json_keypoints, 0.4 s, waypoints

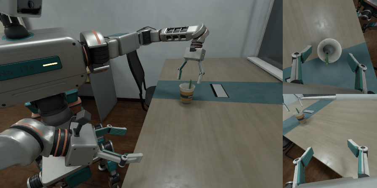R 541 212 144, 7 86 -50, 100 -8 0, 112. L 316 720 149, 9 -33 -94, -96 -28 0, 112. Camera 850 99 485, -77 43 -46, 52 85 -8
{"right": {"points": [533.0, 108.1, 204.1, 475.4, 216.8, 144.2, 606.7, 206.8, 144.4]}, "left": {"points": [304.5, 759.8, 261.3, 252.4, 701.8, 148.7, 379.3, 738.3, 148.7]}}

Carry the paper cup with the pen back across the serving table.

{"right": {"points": [534.2, 108.0, 204.4, 475.5, 215.9, 144.1, 606.8, 207.1, 144.1]}, "left": {"points": [304.7, 763.3, 300.0, 252.1, 705.3, 187.6, 379.1, 741.6, 187.1]}}
